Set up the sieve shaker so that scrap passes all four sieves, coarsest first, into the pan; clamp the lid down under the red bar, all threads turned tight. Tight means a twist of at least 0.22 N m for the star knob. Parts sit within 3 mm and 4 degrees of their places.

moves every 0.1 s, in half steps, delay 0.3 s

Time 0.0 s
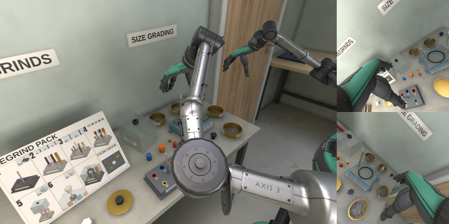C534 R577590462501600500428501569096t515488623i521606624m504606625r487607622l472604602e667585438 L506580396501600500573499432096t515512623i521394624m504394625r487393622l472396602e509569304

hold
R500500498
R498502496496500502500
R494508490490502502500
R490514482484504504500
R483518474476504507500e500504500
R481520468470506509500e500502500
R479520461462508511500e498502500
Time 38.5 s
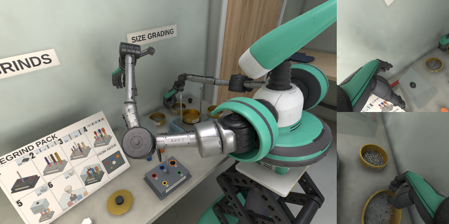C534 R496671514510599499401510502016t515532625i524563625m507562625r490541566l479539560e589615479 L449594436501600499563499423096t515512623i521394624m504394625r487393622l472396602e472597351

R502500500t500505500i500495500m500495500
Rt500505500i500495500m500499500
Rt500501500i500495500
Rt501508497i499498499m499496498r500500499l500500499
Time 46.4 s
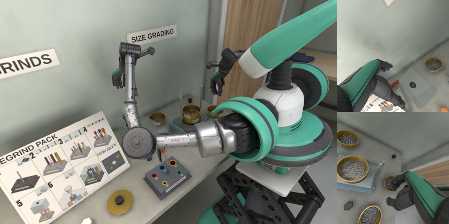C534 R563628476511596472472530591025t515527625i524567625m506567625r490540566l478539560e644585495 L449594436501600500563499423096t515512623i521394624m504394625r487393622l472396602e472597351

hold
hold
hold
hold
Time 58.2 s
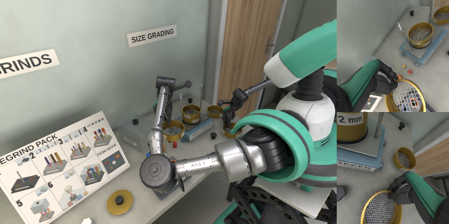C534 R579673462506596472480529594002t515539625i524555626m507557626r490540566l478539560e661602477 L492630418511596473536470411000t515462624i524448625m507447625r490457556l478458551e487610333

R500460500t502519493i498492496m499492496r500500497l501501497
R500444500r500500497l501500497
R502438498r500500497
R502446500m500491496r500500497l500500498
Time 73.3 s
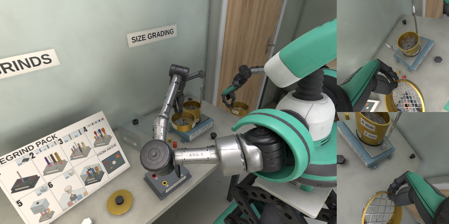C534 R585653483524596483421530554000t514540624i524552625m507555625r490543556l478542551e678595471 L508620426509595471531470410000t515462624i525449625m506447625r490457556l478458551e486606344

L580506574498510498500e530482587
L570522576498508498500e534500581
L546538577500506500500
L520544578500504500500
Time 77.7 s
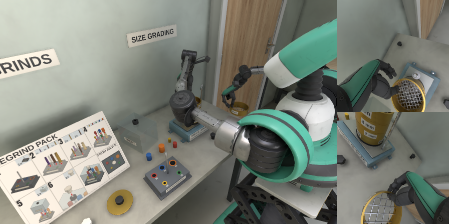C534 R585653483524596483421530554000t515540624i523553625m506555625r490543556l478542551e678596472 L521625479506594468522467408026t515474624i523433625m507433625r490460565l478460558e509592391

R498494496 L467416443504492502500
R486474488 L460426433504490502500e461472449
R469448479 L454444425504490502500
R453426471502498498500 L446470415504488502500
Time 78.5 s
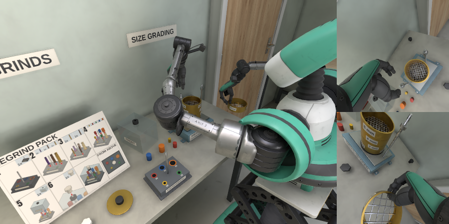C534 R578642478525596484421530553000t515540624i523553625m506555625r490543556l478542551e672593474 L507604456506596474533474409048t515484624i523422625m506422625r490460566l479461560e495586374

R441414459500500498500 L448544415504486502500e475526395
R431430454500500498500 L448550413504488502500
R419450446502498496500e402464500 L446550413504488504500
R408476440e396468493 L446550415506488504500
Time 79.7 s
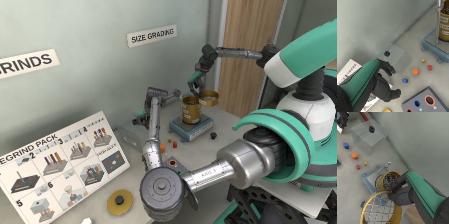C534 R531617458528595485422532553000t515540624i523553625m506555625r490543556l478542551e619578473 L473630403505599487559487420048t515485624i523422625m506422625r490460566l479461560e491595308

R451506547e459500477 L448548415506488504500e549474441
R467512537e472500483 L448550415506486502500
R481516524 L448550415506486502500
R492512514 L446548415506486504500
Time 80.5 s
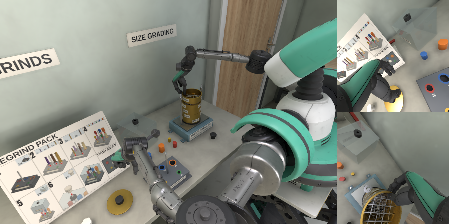C534 R514621473528595486421531553000t515540624i523553625m506555625r490543556l478542551e603580466 L451651368502600497573496432048t515485624i523422625m506422625r490460566l479461560e510584282

L475528457502494502500e508504494
L485516476
hold
L500500500502498500500
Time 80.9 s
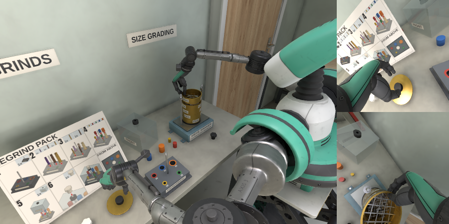C534 R513622473528595486421531553000t515540624i523553625m506555625r490543556l478542551e603580466 L443661354501600499578499438048t515485624i523422625m506422625r490460566l479461560e514582280

hold
L500500500500500500500
hold
hold
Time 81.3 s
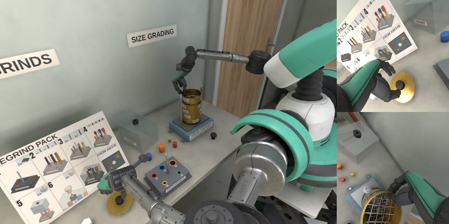C534 R514621473528595486421531553000t515540624i523553625m506555625r490543556l478542551e603581466 L441662352500600500579500439048t515485624i523422625m506422625r490460566l479461560e514583279

hold
R500504502496500500500 L496516496
R500512504494500502500 L492534494
R498516504 L494542494
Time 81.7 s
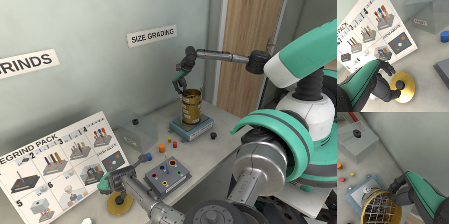C534 R513622473528595486421531553000t515540624i523553625m506555625r490543556l478542551e603581466 L441662352500600500579500438048t515485624i523422625m506422625r490460566l479461560e514583279

R498514502 L496536498t500496500i500502500m500503500
R500512500500500500500 L500534500t500490500i500508500m500508500
R502512500 L500528498t500487500i500512500m500512500
L500518498t500488500i500511500m500512500
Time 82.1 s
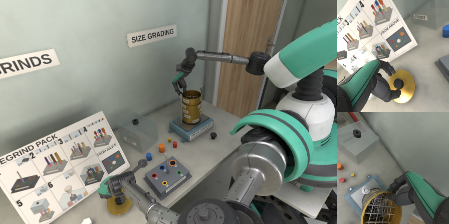C534 R513624473527595483421532552000t515540624i523553625m506555625r490543556l478542551e604582466 L440669351500600500579500438048t515484624i523422625m506422625r490460566l479461560e512584281

Lt500501500i500502500m500501500
Lt501498499i500498500m500498499r500500499l500500499
Rt502516494i499494498 Lt501491497i500500499m500501498r500500497l500500497
Lt502485496i499504499m499505498
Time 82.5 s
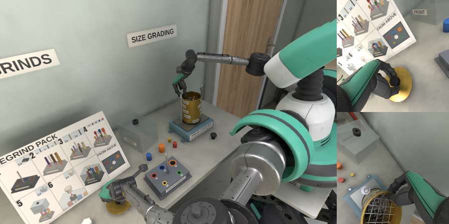C534 R513626473527595484421531553000t514540624i523553625m506554625r490543556l478542551e604583467 L440673351500600500579500438027t515474625i523433625m507433626r490460566l479461560e510585282

Lr500500497l501500497
Lt501487497i499508499m500508498r500500497l501499497
Li500509498m500509498
R500502500t501512496i499495498m500495498 L500496500t501487497r500500497l500500498
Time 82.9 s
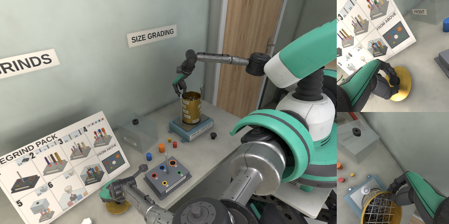C534 R513626473527595484421531553000t514540624i524553625m506554625r490543556l478542551e604583467 L440674351500600500579500438025t515472623i523431625m506431624r490460563l479461557e510585282

R500500500t500504498i500498499m500498499 L500480500t501486496r500500497l500500498
Rt500499500i500501500m500501500 L500460500t501485496l500500498
R502498498t500499500i500502500m500502500 L500444500
R502492500t500499500i500502500m500503500 L500438500r500499498l500499498
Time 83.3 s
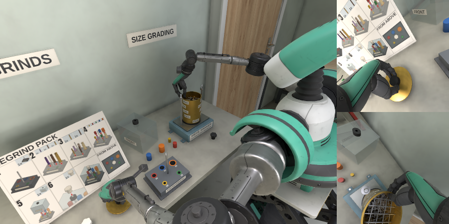C534 R513626473527595484421531553000t514539624i524553625m506554624r490543556l478542551e604583467 L440673351500600500579500438025t515472624i524433625m506433625r490460560l479460554e510585282

R502472500t500498500i500503500m500503500 L502446500
R504450500t500494500i500507500m500506500r500499501l500499501 L502460500
R520436501500504500500t501489500i500512500m500511501r500499502l500500503 L500478500r499499499l500499499
R542432505500510500500m500509501r500498506l500499503e534464513
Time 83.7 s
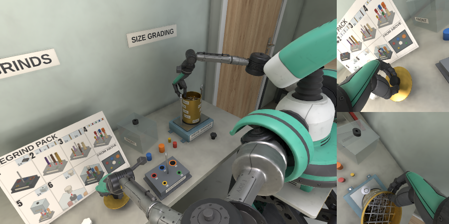C534 R513625473527595483421532552003t514537624i524555625m506557624r490543556l478542551e604583467 L440662351500600500579500438025t515472624i524433625m506433625r490460558l479460552e513582280

R568430510500514500500r500499504l501498506
R588434512500516500500r500499506 Lr500498499
R600452513500522500500r500499505l500500503
R606472513500526500500l500500502
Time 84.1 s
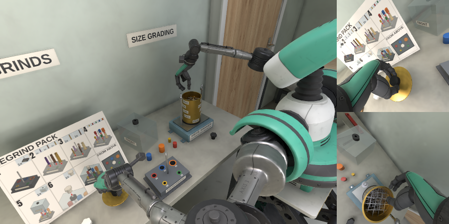C534 R519612474526595482423531556024t515528624i524566625m506567625r490541560l478541554e607578467 L440659351500600500579500438025t515472624i524433625m506433625r490459556l478458551e514581279

R612486515500528498500r500500502e601496527
R616492515498528498500r500500501e605500519
R618496515498526498500l501500501e604504513
R618494515498526498500 L502496500
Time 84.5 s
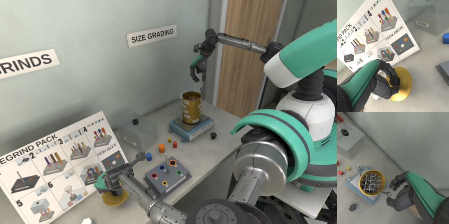C534 R539604476522595479433530568026t515526624i524567625m506567625r490540565l478540558e624574474 L440659351500600500579500438025t515472624i524433625m506433625r490457556l478458551e514581279

R618494517500526498500
R620496517500528498500
R620496515500528498500
R618496515498526498500
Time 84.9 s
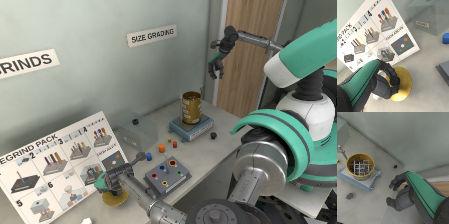C534 R563602479518595475447531579026t515526624i524567625m506567625r490540566l479540559e646575477 L440659351500600500579500438025t515472624i524433625m506433625r490457556l478458551e514581279

R616494515498526500500 L500498500
R610496515500524498500
R592496512500520498500
R566498508500514498500
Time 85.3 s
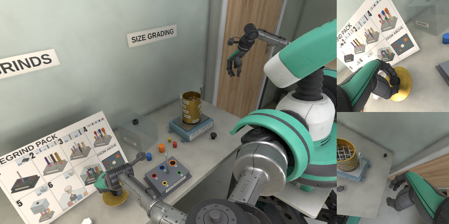C534 R587601482512595472463531588026t515526624i524567625m506567625r490540566l479540559e667579475 L440659351500600500579500438025t515472624i524433625m506433625r490457556l478458551e515581279

R536498503500508498500
R512498502
hold
hold
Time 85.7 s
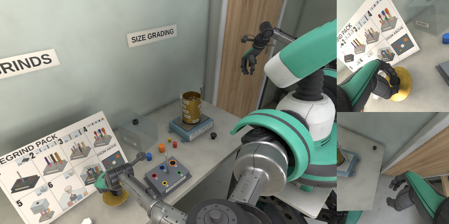C534 R604601484509595470475531592026t515526624i524567625m506567625r490540566l479540559e682583468 L440659351500600500579500438025t515472624i524433625m506433625r490457556l478458551e514581279

hold
hold
L517482524500504500500
L533468549500508500500e500508498
L550458571500512500500
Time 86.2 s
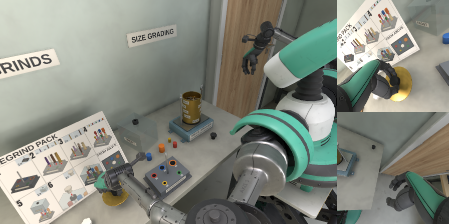C534 R604601484509595470476531592026t515526624i524567625m506567625r490540566l479540559e683583468 L440659351500600500579500438025t515472624i524433625m506433625r490457556l478458551e514581279

L560456583500514500500
L566458588500516500500
L566460588500516500500
L570460584500516500500
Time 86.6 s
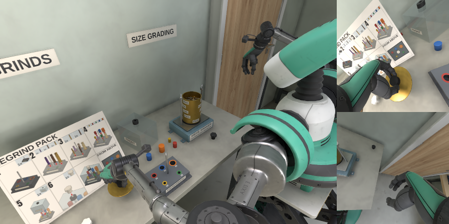C534 R604601484509595470476531592026t515526624i524567625m506567625r490540566l479540559e683583468 L446654360500600500576500435025t515472624i524433625m506433625r490457556l478458551e514582279

L572460582500518500500
L574460580500518500500
L576460580500516500500t500485496m500508497
L578460578500516500500
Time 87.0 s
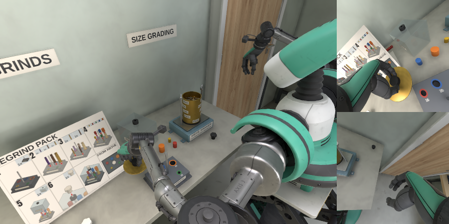C534 R604601484509595470476531592026t515526624i524567625m506567625r490540566l479540559e683583468 L459645378500600500568500427025t515472624i524433625m506433625r490457556l478458551e510584283

L580460576500516500500
L582460572500518498500
L584460572500518500500
L586460568500516500500
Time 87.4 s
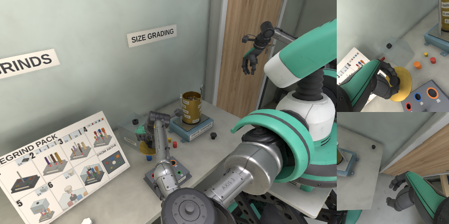C534 R604601484509595470476531592026t515526624i524567625m506567625r490540566l479540559e683583468 L475637394499600500559500419024t515472624i524433625m506433625r490457556l478458551e502589290

L588460566500516500500e460518587
L590460564500516500500
L592460562502518500500
L594462560502518498500
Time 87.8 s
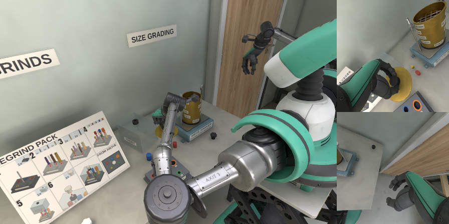C534 R604601484509595470476531592026t515526624i524567625m506567625r490540566l479540559e683583468 L492629409499600499548500413024t515472624i524433625m506433625r490457556l478458551e492595305

L593460558500516498500
L595460554500516500500e491492614
Re502498498 L593460554500516500500e499484610
L582464560500516500500e509482608
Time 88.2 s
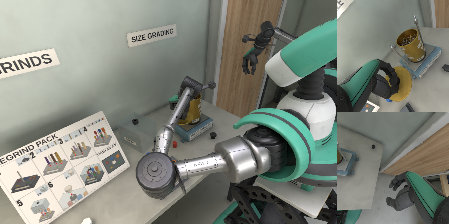C534 R605601484509595470476531592026t515526624i524567625m506567625r490540566l479540559e683583468 L511621422500600500537500407024t515472624i524433625m506433625r490457556l478458551e486598325

L564470572500514500500
L528484581
L494494588
L472502585502500498500
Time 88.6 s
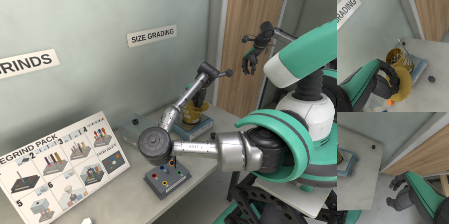C534 R604601484509595470475531592026t515526624i524567625m506567625r490540566l479540559e683582467 L529614434500600500527500404024t515472624i524433625m506433625r490457556l478458551e486595348

L466506579
L462508569
L463510559
L471516541
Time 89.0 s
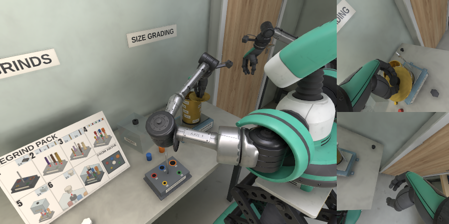C534 R605601484509595470476531592026t515526624i524567625m506567625r490540566l479540559e683582467 L531612452500600499523499403024t515472624i524433625m506433625r490457556l478458551e490594364

L481518524
L488514510
Lt502485496i498507499
L498500500
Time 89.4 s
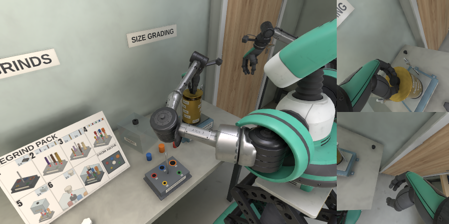C534 R604601484509595470475531592026t515526624i524567625m506567625r490540566l479540559e683582467 L525614464500600499523499403024t515472624i524433625m506433625r490457556l478458551e493595370

hold
hold
hold
L502504500e498494498
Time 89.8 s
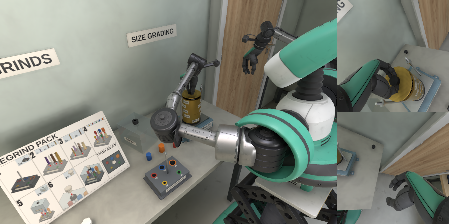C534 R604601484509595470475531592026t515526624i524567625m506567625r490540566l479540559e683582467 L523616466500600500523500403025t515472624i523433625m506433625r490457556l478458551e493596370

L504508500
L504510498
L502510500
hold
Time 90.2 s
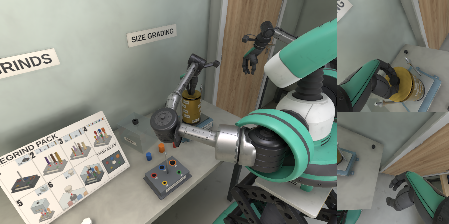C534 R604601484509595470476531592026t515526624i524567625m506567625r490540566l479540559e683582467 L524617466500600500523500403025t515472624i523433625m506433625r490457556l478458551e493596370

L498502502
L496502500
L494502498
R500500500 L496502496
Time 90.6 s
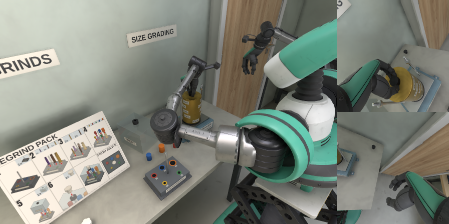C534 R605601484509595470475531592026t515526624i524567625m506567625r490540566l479540559e683582468 L524619466500600500523500403025t515473624i523433625m506433625r490457556l478458551e492597369

L500502494
L506502496
L508502500
L506500504
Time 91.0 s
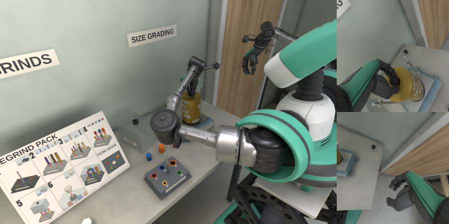C534 R605601484509595470475531592026t515526624i524567625m506567625r490540566l479540559e683582467 L524619465500600500523500403024t516473624i523433625m506433625r490457556l478458551e492597369

L502500506
L498500504
L494500500
L496502498
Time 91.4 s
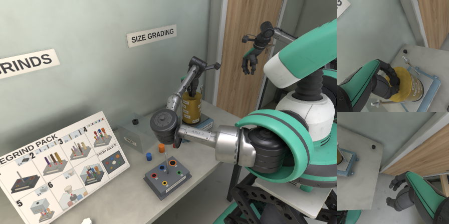C534 R604601484509595470475531592026t515526624i524567625m506567625r490540566l479540559e683582468 L524619465500600500523500403025t515473624i523433625m506433625r490457556l478458551e492597369

hold
L500502498
Lt500485496m500508497
hold
hold
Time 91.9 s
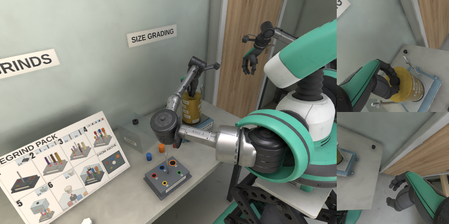C534 R605601484509595470475531592026t515526624i524567625m506567625r490540566l479540559e683582467 L524619466500600500523500403024t515473624i523433625m506433625r490457556l478458551e492597369

Lt500492498i500503499m500504498
Lt501500500i500501500m499500500
L500500500t500501500i500499500m500499500
L500496500t500502500i500498500m500499500
L502474500t500502500i500497500m500498500
L502452500t500503500i500497500m500497500
L502440500t500507500i500493500m500492500r500501504l500501503
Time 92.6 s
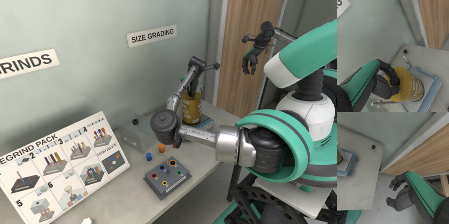C534 R605601484509595470475531592026t515526624i524567625m506567625r490540566l479540559e683582467 L524619466500600500523500403027t515474624i523432626m506432625r490457556l478458551e492597369

L500446498m500494500
L500466498t500505500r500502507l501502506
L500488500m500499500l501501503
Lr500500504l500500502
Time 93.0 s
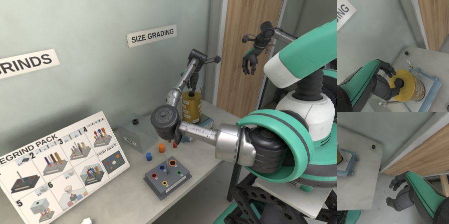C534 R605601484509595470475531592026t515526624i524567625m506567625r490540566l479540559e683582468 L524610466500600500523500403038t515479624i523427626m506426625r490458557l478459552e493594371

Lr500500502l500500502
Lr500500502
hold
L512500490500504500500t500501500i500499500m500498500r500500502l500500502
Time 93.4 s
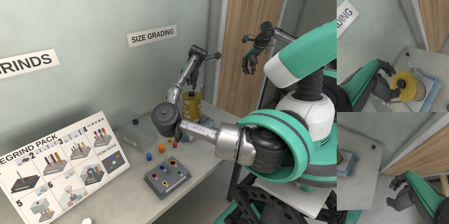C534 R604601484509595470475531592026t515526624i524567625m506567625r490540566l479540559e683582467 L524607466500600500523500403043t515482624i523424626m506424625r490459563l478460556e494592372

L533502471500510500500r500501501
L555502453500518500500e492502482
L571504440500522502500e489502478
L576512436500524500500
L576528438500522500500l501501500
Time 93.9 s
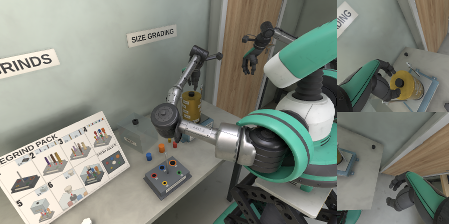C534 R604601484509595470475531592026t515526624i524567625m506567625r490540566l479540559e683582467 L527608463500600500520500402045t515483624i523423626m506423625r490459566l478460559e493592371

L565550448498520500500
L547576463498514498500
L529596475498510498500
L520604484
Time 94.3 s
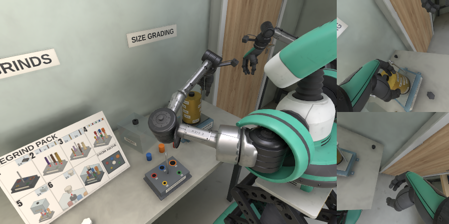C534 R605601484509595470475531592026t515526624i524567625m506567625r490540566l479540559e683582467 L542610451499600501504501400045t515483624i523423626m506422625r490460566l478461559e491594367

L516604488500504500500e497544476
L514604490500504500500e499542474
L514602490500506500500e501544476
L514600488e505546478
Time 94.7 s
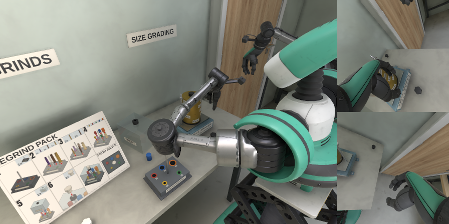C534 R605601484509595470475531592026t515526624i524567625m506567625r490540566l479540559e683582467 L549628445500600500497500400046t515483624i523423626m506422625r490460566l479461559e490604363

L512588490500504500500e506540482
L508564494e504528486
L504540496
L502518498
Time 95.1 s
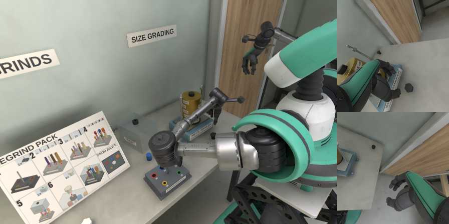C534 R605601484509595470475531592026t515526624i524567625m506567625r490540566l479540559e683582467 L552650442500600500493500400046t515483624i523423626m506422625r490460566l479461559e491613358

L502506500
hold
hold
hold
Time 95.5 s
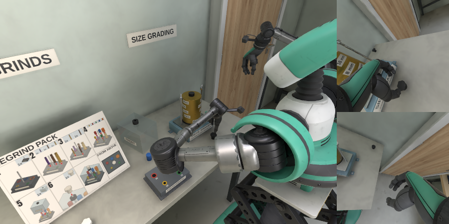C534 R605601484509595470475531592026t515526624i524567625m506567625r490540566l479540559e683582467 L554660441500600500492500400046t515483624i523423626m506422625r490460566l479461559e492617356

L498516496
L498534494
L496542494
L498536496t500497500i500503500m500502500
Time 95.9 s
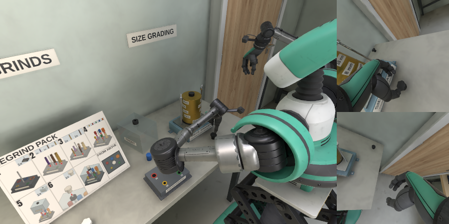C534 R605601484509595470475531592026t515526624i524567625m506567625r490540566l479540559e683582467 L554660441500600500492500400046t515483624i523423626m506422625r490460566l479461559e492617356

L498534498t500492500i500509500m500508500
L500530500t500489500i500511500m500511500
L500518500t500499500i500501500m500500501
Lt501494499i500503499m500502499r500499499l500499499
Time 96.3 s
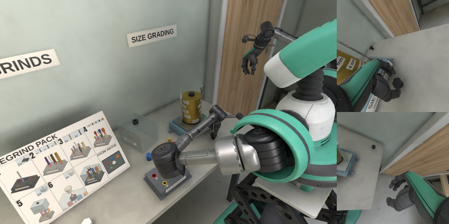C534 R604601484509595470475531592026t515526624i524567625m506567625r490540566l479540559e683582467 L553668440500600500492500400043t515482624i523424626m506423625r490460566l479461559e492620354

Lt501488497i499505498m500504498r500500497l500500498
Lt502482496i499509498m500509497l501500497
Li499509498r500500497l501500497
Lr500500497
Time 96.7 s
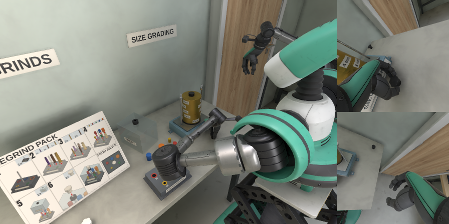C534 R605601484509595470475531592026t515526624i524567625m506567625r490540566l479540559e683582467 L553671440500600500492500400031t515476624i523430625m506429625r490460565l479461559e493622353

Lt501486496i499509498r500500497l500500498
Lr500500497l500500498
L500494500r500500497l500500498
L500472500
